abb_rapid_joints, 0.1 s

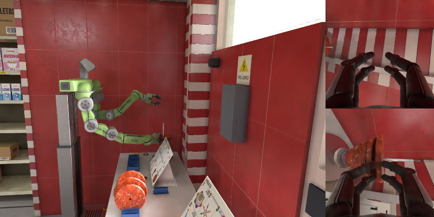R joints -12 11 38 32 97 -55 -77, 674 119 238, 49 85 -20, 11 17 98, 11, tips 18 -16 145, 18 11 144, -18 12 144, -18 -16 145. L joints -20 -7 88 55 -21 -88 -123, 667 170 590, 87 43 -26, 23 11 97, 23, tips 19 19 146, 18 -20 147, -18 -20 147, -18 20 147. Torso joints 774. Base. Camera 484 -1811 864, 11 98 -17, 99 -11 1
T_ROB_R: MoveAbsJ [-12.4,11.2,38.4,31.5,97.2,-54.6,-76.6], vmax, fine, tool0;
T_ROB_R: g_MoveTo 11.0;
T_ROB_R: Set_thumb [18.4,-16.4,145.0];
T_ROB_R: Set_index [18.4,10.6,144.0];
T_ROB_R: Set_middle [-18.4,11.5,144.1];
T_ROB_R: Set_ring [-18.4,-15.8,144.8];
T_ROB_L: MoveAbsJ [-20.2,-7.1,88.3,54.6,-21.1,-87.7,-122.6], vmax, fine, tool0;
T_ROB_L: g_MoveTo 23.0;
T_ROB_L: Set_thumb [18.7,19.4,146.2];
T_ROB_L: Set_index [18.4,-19.6,146.8];
T_ROB_L: Set_middle [-18.4,-19.5,146.7];
T_ROB_L: Set_ring [-18.4,19.6,146.5];
Set_torso [773.7];
Set_base [0.0,0.0,0.0];

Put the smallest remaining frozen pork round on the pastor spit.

T_ROB_R: MoveAbsJ [-11.3,8.6,39.7,33.0,97.4,-55.9,-76.1], vmax, fine, tool0;
T_ROB_R: g_MoveTo 0.0;
T_ROB_R: Set_thumb [18.4,-10.8,143.4];
T_ROB_R: Set_index [18.4,5.7,143.0];
T_ROB_R: Set_middle [-18.4,6.5,143.2];
T_ROB_R: Set_ring [-18.4,-7.8,142.8];
T_ROB_L: Set_thumb [18.7,19.5,147.1];
T_ROB_L: Set_index [18.4,-19.9,146.4];
T_ROB_L: Set_middle [-18.4,-20.3,146.5];
